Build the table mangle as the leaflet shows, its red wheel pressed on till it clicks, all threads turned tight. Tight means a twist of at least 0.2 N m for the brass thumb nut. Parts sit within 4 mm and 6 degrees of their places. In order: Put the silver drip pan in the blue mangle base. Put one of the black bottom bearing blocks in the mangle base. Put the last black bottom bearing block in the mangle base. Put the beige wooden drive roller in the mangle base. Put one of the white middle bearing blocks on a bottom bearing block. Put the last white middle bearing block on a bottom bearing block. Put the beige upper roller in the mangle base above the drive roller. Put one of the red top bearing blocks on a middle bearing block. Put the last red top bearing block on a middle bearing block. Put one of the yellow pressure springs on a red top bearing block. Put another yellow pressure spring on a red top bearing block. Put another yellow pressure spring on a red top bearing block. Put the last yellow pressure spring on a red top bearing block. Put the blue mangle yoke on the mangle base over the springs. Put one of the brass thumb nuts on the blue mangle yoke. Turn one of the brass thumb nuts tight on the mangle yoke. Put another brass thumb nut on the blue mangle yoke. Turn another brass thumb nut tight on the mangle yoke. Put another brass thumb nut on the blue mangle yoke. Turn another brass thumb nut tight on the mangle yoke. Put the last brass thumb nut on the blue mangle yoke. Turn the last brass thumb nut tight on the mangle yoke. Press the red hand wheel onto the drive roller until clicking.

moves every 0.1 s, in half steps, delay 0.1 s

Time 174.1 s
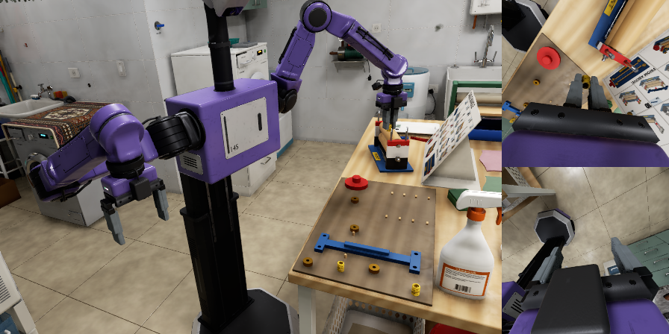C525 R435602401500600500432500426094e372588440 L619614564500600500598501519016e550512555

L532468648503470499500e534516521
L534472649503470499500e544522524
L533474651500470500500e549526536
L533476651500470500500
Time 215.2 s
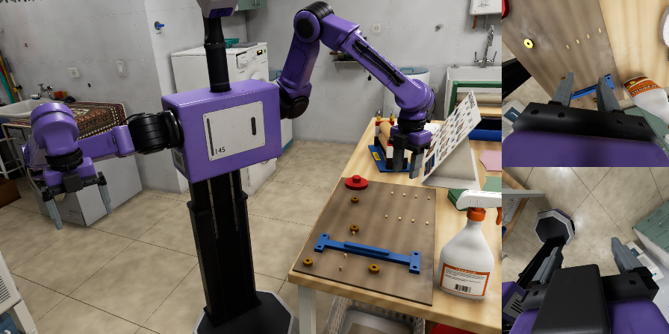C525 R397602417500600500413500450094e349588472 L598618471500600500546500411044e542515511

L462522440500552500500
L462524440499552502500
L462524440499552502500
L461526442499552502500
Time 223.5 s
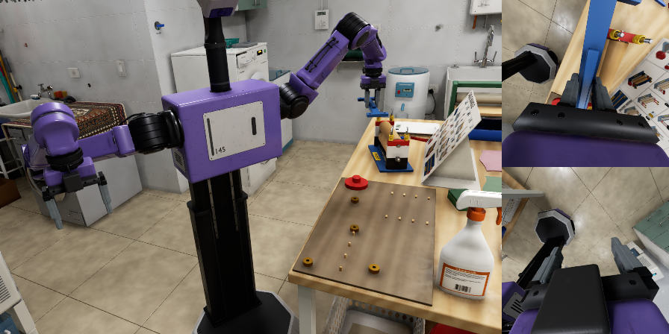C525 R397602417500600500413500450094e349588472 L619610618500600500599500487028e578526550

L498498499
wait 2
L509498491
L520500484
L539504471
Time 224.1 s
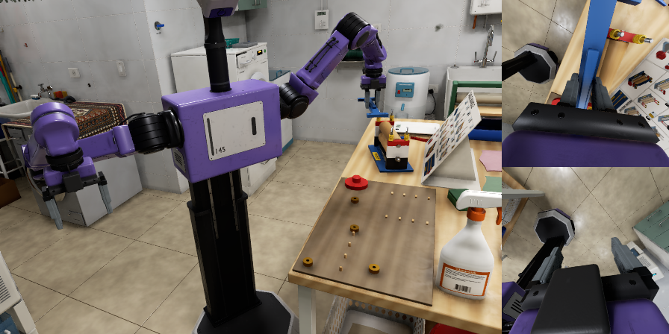C525 R397602417500600500413500450094e349588472 L619610617500600500599500487028e578526550

L554508461
L569512449e518520485
L574516445e522524485
L567516450e521524487
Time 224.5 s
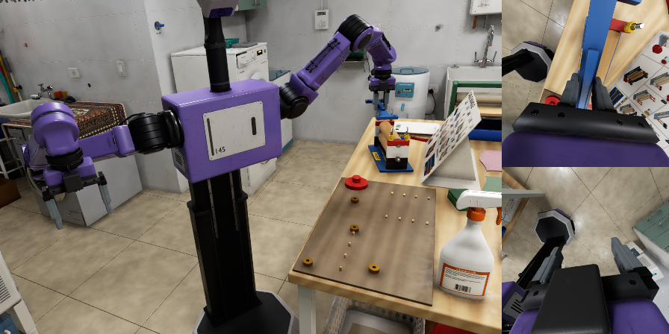C525 R397602417500600500413500450094e349588472 L628612611500600500599500487028e580528549

L552516460
L532516475499500497500
L518518485
L507520492
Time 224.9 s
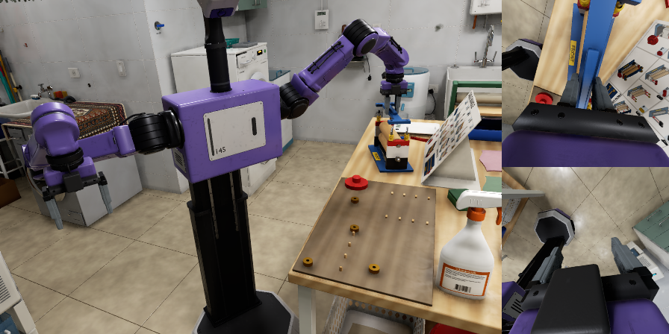C525 R397602417500600500413500450094e349588472 L636615605500600500599500487028e583531547

L502520497
L500518500
L500516500
L500516500
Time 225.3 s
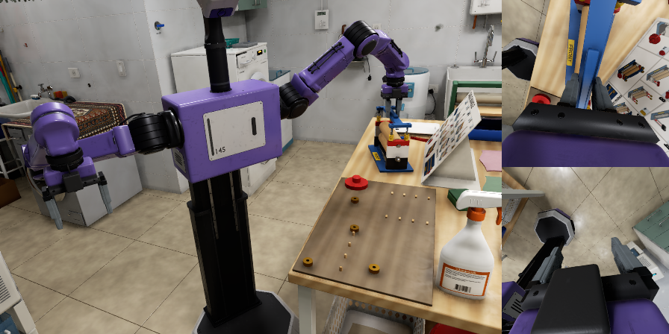C525 R397602417500600500413500450094e349588472 L637619605501600499599499488028e584532547

L498516499
L498516499
L497516501
L497516501
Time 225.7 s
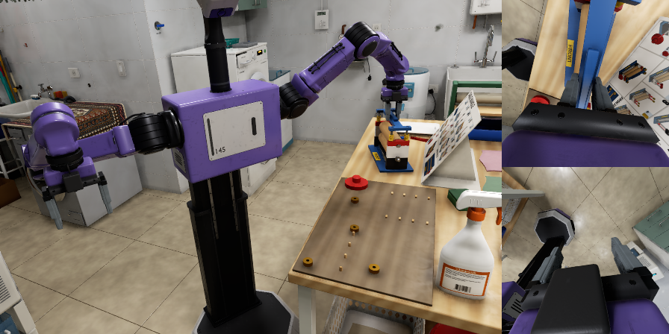C525 R397602417500600500413500450094e349588472 L637622605501600499599499487028e585533548

L498514499
L498510499
hold
hold
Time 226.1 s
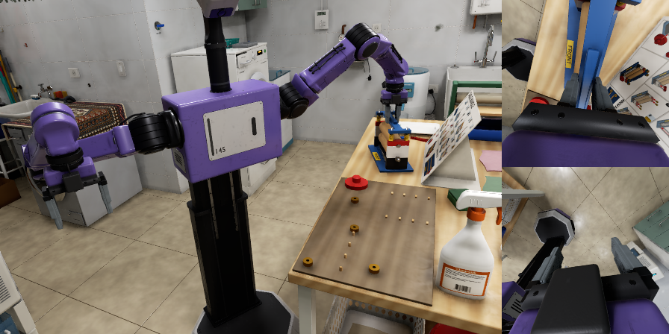C525 R397602417500600500413500450094e349588472 L637625605501600499599499487028e585534548

hold
hold
L500502500
L500506500
hold
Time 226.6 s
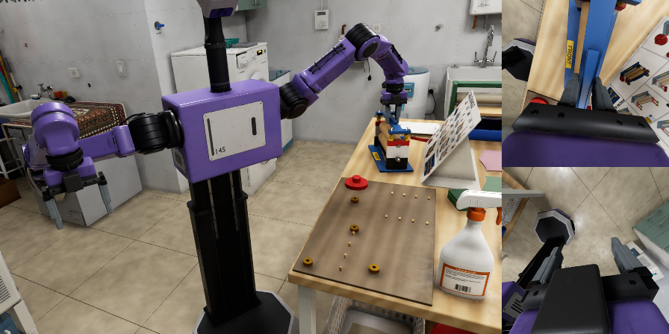C525 R397602417500600500413500450094e349588472 L637625605501600499599499487028e585534548

L498506499500500500510
L498502499
hold
hold
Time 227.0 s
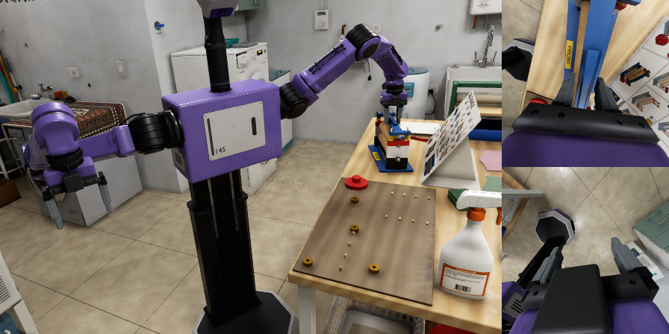C525 R397602417500600500413500450094e349588472 L637626605501600500599499487038e586535548

hold
hold
hold
L500482500
L499462497500498500500e492488489
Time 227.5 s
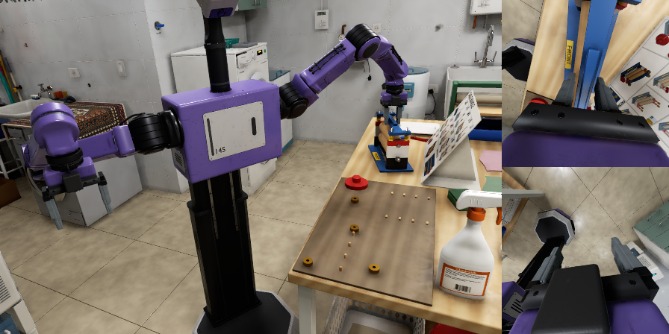C525 R397602417500600500413500450094e349588472 L637626605501600499599499487038e586535548

L497434485500490500500e484478475
L496422470500482500500e476470466
L498438471500482500500e472464484
L499462481e471466511
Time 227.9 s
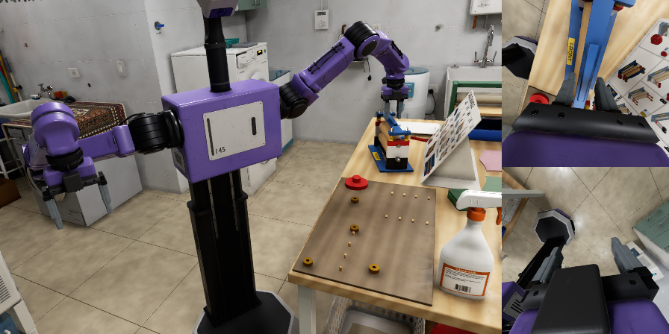C525 R397602417500600500413500450094e349588472 L637618603501600500600499492038e584532545

Le472468535
L499496497499498502504e470470545
L498490467500488500500e464464519
L491480422500474500500
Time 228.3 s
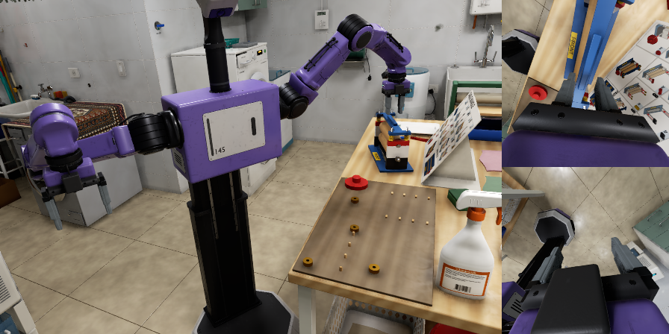C525 R397602416500600500413500450094e349588472 L636614600501600500600499497038e579527548

L486476382500460500500
L479480360500454500500
L476492354499452502500
L473502355499452502500e458490394
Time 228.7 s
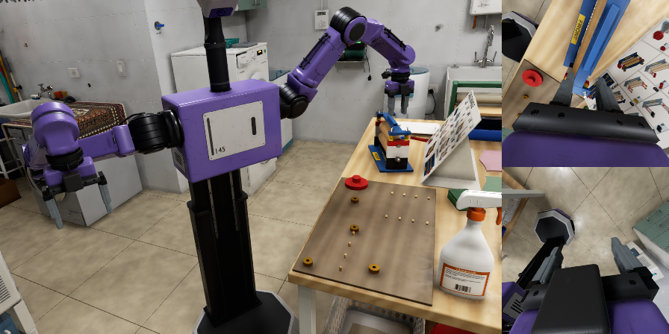C525 R397602417500600500413500450094e349588472 L635611586501600500599499514042e572521541

L472510356499452502500
L468514356499452502500
L464518354499452502500
L462520355499450502500
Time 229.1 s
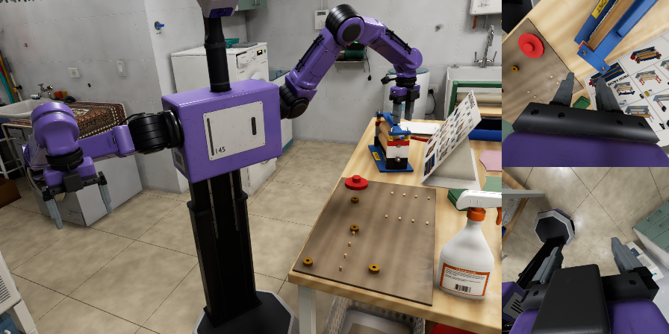C525 R397602417500600500413500450094e349588472 L631611563501600500592499539042e565519525

L461524357499450502500e444514412
L459526360497450501500e442518415
L456530361497452501500e439522420
L454530360497452501500e437522428
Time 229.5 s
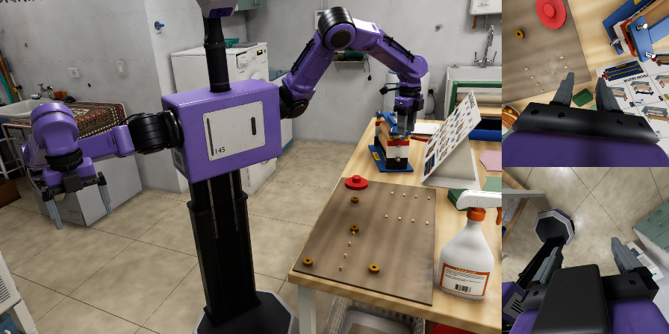C525 R397602416500600500413500450094e349588472 L625614541501600501578499562042e557521510

L452532361499452502500e436526434
L448532363499450502500e435526441
L445536364499450502500e440516460
L444536366497450501500e448500482
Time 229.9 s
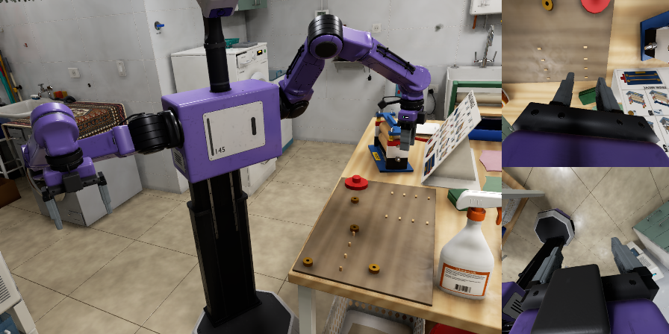C525 R397602416500600500413500450094e349588472 L618619519501600501559499581042e546525499

L441538367497452501500e459490500
L441536368497452501500e468486508
L438536369497452501500e477488508
L435538370497452501500e485492506
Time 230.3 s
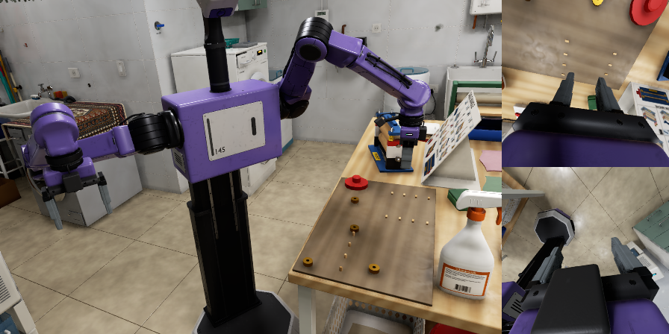C525 R397602417500600500413500450094e349588472 L610625498500600501535499594042e539525497

L432538371497452501500e490496501
L431540372497452501500e496502495
L429540373497450501500e500508491
L428542375497450501500e503514486
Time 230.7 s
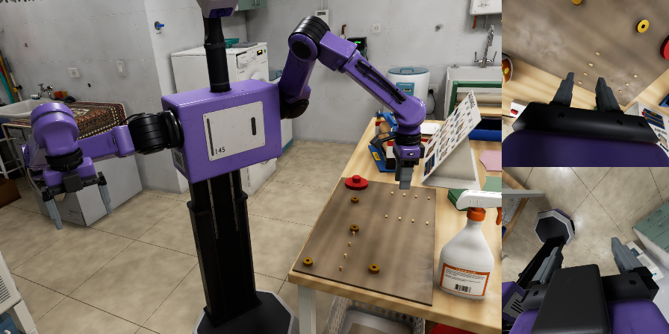C525 R397602416500600500413500450094e349588472 L599631478500600501510499600042e536524497

L424542378497450501500e505518482
L423544379498452499500e505524478
L419546382498452499500e506530473
L418548384497452501500e506538469
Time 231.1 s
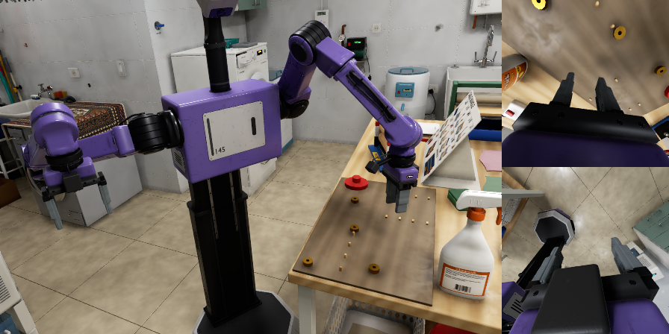C525 R397602417500600500413500450094e349588472 L588638458500600500483500598042e536527494

L417550385497450501500e508544465
L418552388497452501500e507550463
L425550401499458502500e509552464
L434548417499466502500e511550467
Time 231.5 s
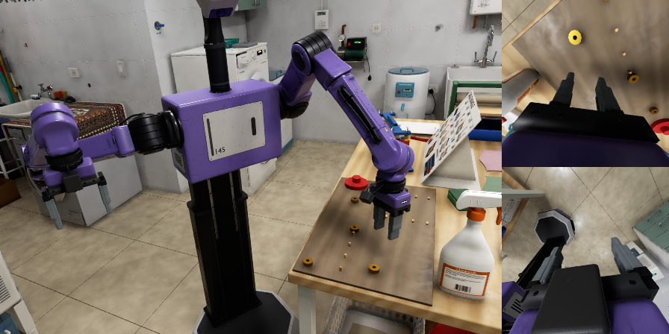C525 R397602417500600500413500450094e349588472 L575646440500600500457500590042e537534488

L452544441499478502500e513540477
L472538464498488499500e514532483
L489528483e517520491
L495520493498498499500e515510497
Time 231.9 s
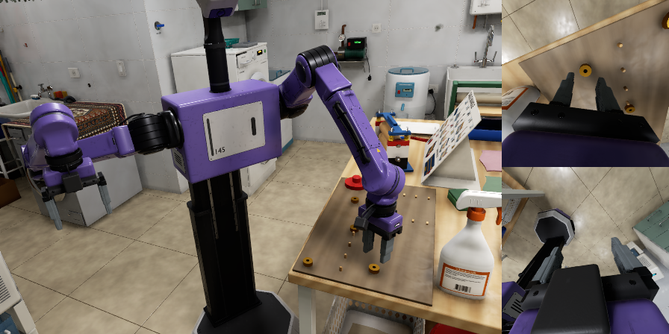C525 R397602416500600500413500450094e349588472 L567653429500600500444500583042e539541484

hold
hold
hold
hold
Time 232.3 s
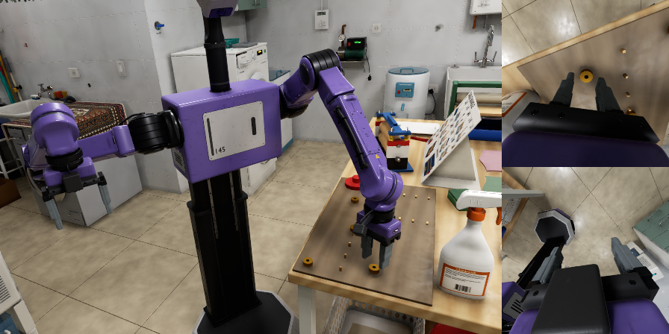C525 R397602417500600500413500450094e349588472 L566655427500600500444500583042e541542483

L500514504e512506500
L500528504e523516497
L500542504e523524492
L499544502e515528490
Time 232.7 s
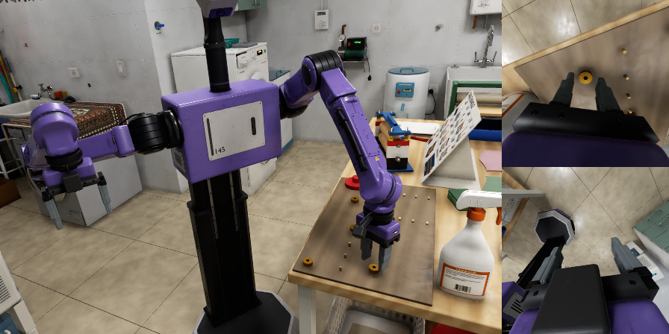C525 R397602417500600500413500450094e349588472 L566658428500600500444500583042e542543483

L499538502e509526489
L499526502e503520490
L500514500500500500500
hold
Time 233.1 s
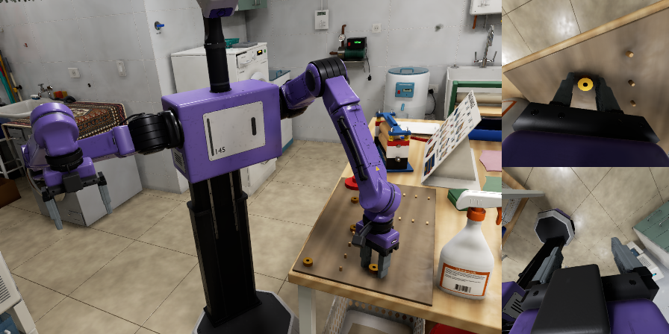C525 R397602416500600500413500450094e349588472 L566663428500600500444500583042e544547482

hold
L500500500500500500474
hold
hold
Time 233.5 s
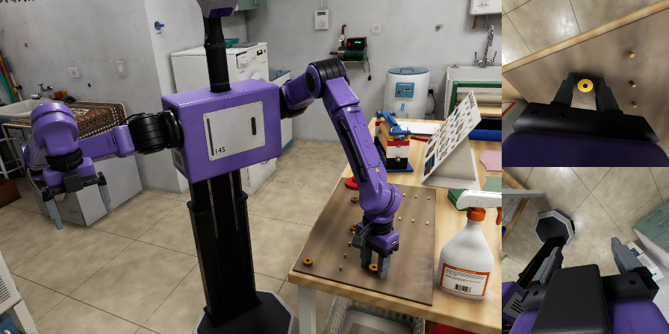C525 R397602416500600500413500450094e349588472 L566664428500600500444500583027e544548481

hold
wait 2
L504484505500498500500
L509466512500496500500
L524450531500490500500
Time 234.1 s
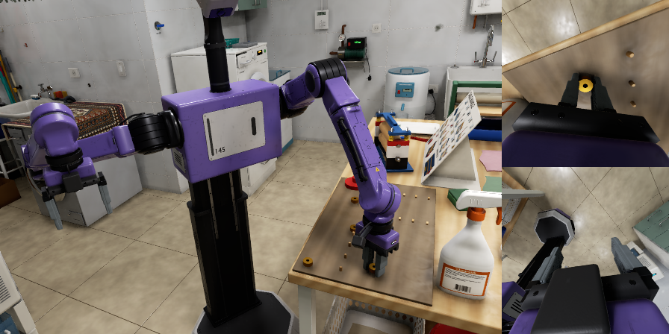C525 R397602416500600500413500450094e349588472 L566663428500600500443500582026e544547481

L540442556500486500500
L558440580500480500500
L569440598502478501500
L575442608502474501500
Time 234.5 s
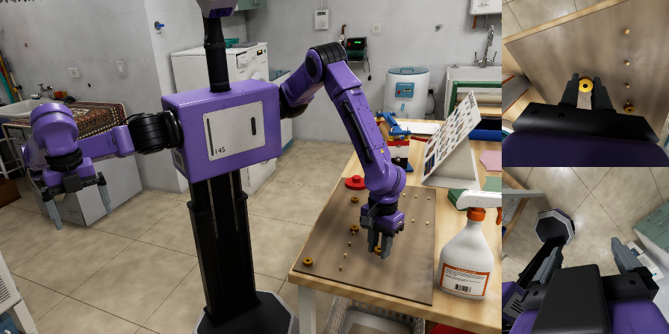C525 R397602416500600500413500450094e349588472 L572654437500600499437501578026e545539487

L576444614502474501500
L577444616502474501500
L576446618502474501500
L575448620502474501500
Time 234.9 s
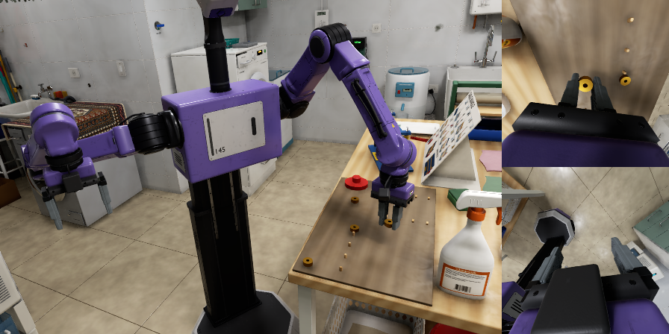C525 R397602416500600500413500450094e349588472 L584645455500600500427500568026e550528497

L575450620500474500500
L574450622500472500500
L572452622501472498500
L571452624503472499500
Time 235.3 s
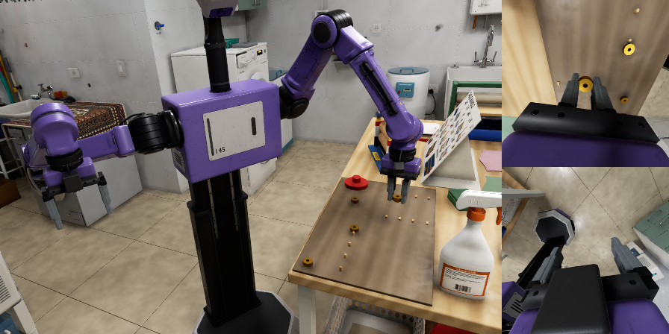C525 R397602416500600500413500450094e349588472 L596637473500600499418500557026e554520509

L569452623503474499500e512470573
L568454625502474501500
L568454625502474501500
L566456628502474501500
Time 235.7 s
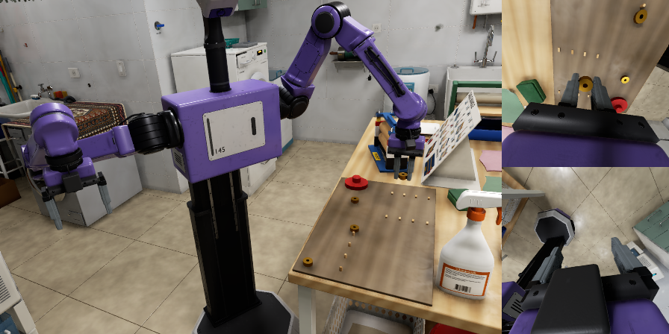C525 R397602416500600500413500450094e349588472 L606630493500600499410500544026e555515521

L566456628503474499500
L565456630503474499500e497490537
L562456631501474498500e493494512
L561456633501474498500e496500491
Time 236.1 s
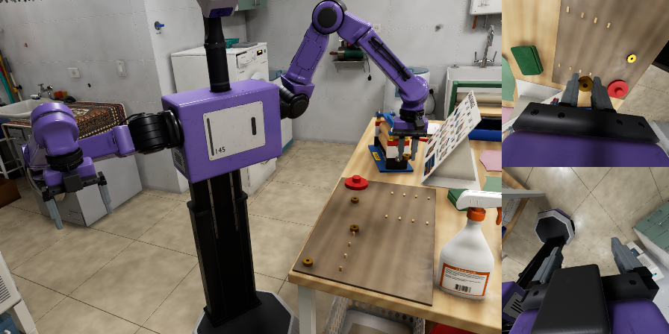C525 R397602417500600500413500450094e349588472 L616623513499600500405500531026e556512531

L559456632501474498500e504506477
L559458632503474499500e514512476
L559460633503474499500e526518482
L557460632503474499500e534520496
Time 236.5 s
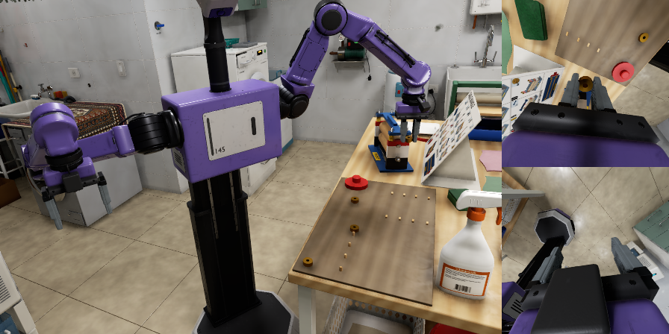C525 R397602416500600500413500450094e349588472 L625616534500600499401500517026e557513529

L556462634501474498500e540518518
L553464635501474498500e548522525
L549468635500474500500e552524529
L544476623502478501500
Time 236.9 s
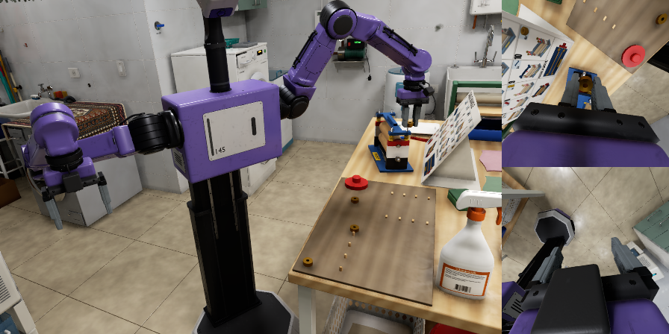C525 R397602417500600500413500450094e349588472 L634610555500600499400500503026e562516531

L536486605503482499500
L527500575
L517510548501494498500
L507512524
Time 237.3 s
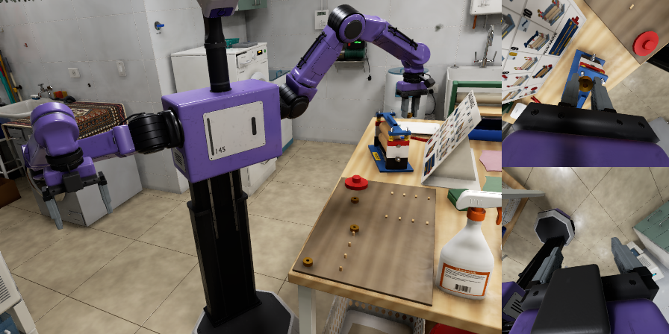C525 R397602417500600500413500450094e349588472 L639608571500600500400500493026e570519536

L503510511
L501506503
hold
hold
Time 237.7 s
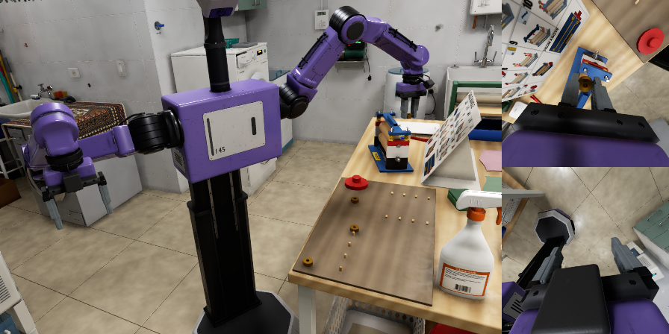C525 R397602417500600500413500450094e349588472 L640610573500600500400500493026e572520538

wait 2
L498514499
L499530497
L499538497
L501538498
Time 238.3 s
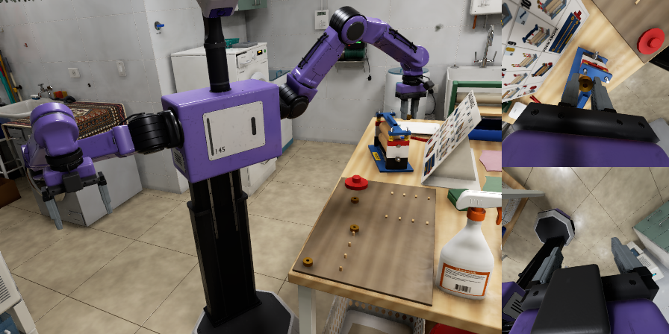C525 R397602417500600500413500450094e349588472 L640612573500600500400500493026e572521538

L501532498
L500528500
L500524500
L500522500
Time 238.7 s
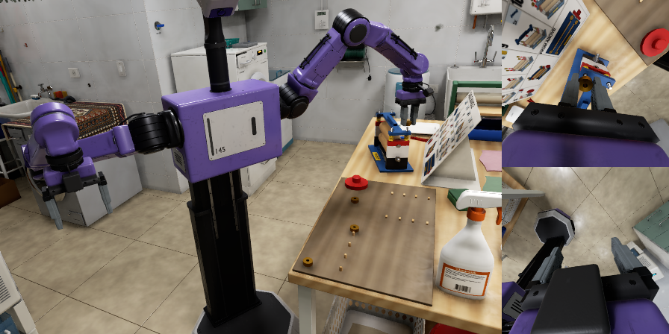C525 R397602417500600500413500450094e349588472 L640618573500600500400500493026e574523539

L500522500
L498520499
L500514500
hold
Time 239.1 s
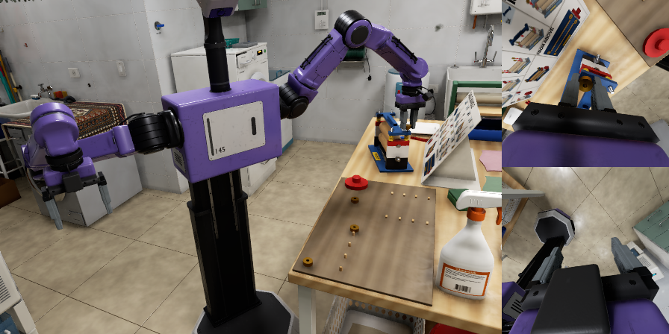C525 R397602417500600500413500450094e349588472 L640621573500600500400500493026e576524539

L500504500
hold
hold
L500504500500544500500
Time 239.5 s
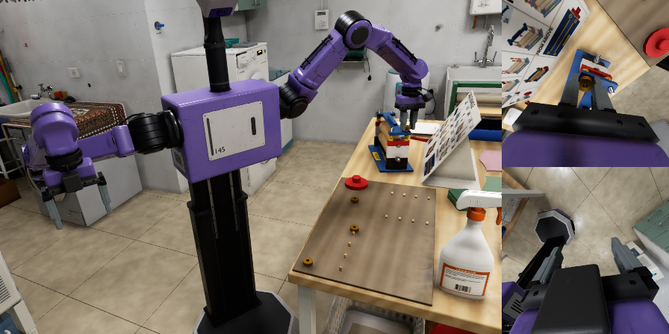C525 R397602416500600500413500450094e349588472 L640622573500600500400500493026e576524539

L500504500500588500500e495496518
L500504500500626500500e495496518
L500504500500640500500e499498511
L500504500500644500500e500498504
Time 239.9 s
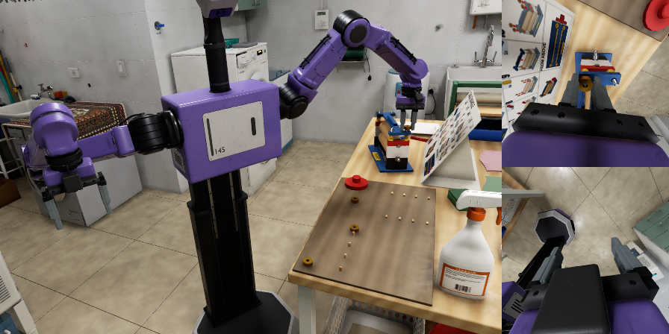C525 R397602417500600500413500450094e349588472 L640622573500600500407500536026e575523541

L500504500502646501500e501500503
L501504498502646501500e502502497
L501504498502648501500e503502499
L501504498502648501500e503502499
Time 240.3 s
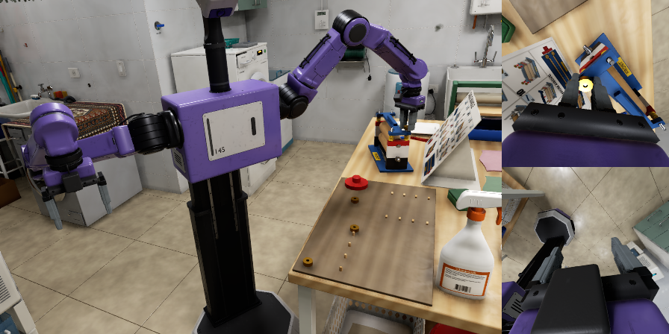C525 R397602417500600500413500450094e349588472 L640622573500600500460500592026e575523542

L501504498502648501500e503502499
L501504498502646501500e504502497
L501504498502646501500e502502501
L501504498502646501500e502502501
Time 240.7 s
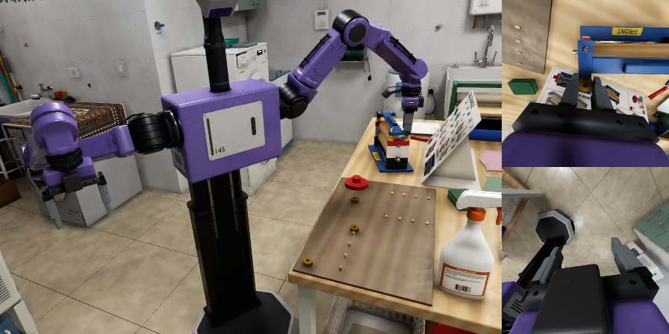C525 R397602417500600500413500450094e349588472 L640622573500600500538500592026e575523542

L501504498500648500500e502502501
L501504498500648500500e503502499
L501504498500648500500e503502495
L501504498502646501500e503502499
